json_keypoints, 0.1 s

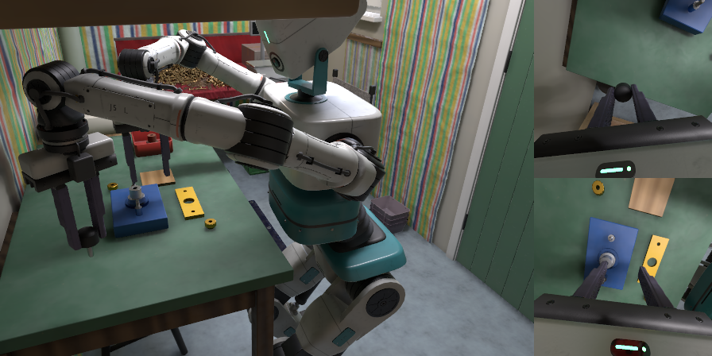R 448 -31 108, 0 0 -100, -99 -16 0, 66. L 559 261 145, 0 -1 -100, -83 -55 0, 35. Base. Camera 429 913 561, -25 -85 -46, -96 27 1
{"right": {"points": [448.2, -31.2, 228.0, 491.1, -24.3, 108.1, 405.9, -38.3, 107.9]}, "left": {"points": [558.3, 262.0, 264.6, 536.1, 246.2, 144.6, 581.7, 276.3, 144.7]}, "base": [0.0, 0.0, 0.000]}

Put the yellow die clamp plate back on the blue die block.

{"right": {"points": [405.0, -38.8, 205.0, 448.2, -33.4, 85.1, 362.5, -44.3, 84.9]}, "left": {"points": [557.9, 261.5, 265.7, 540.3, 248.7, 145.7, 576.8, 272.9, 145.7]}, "base": [0.1, 0.0, 0.000]}
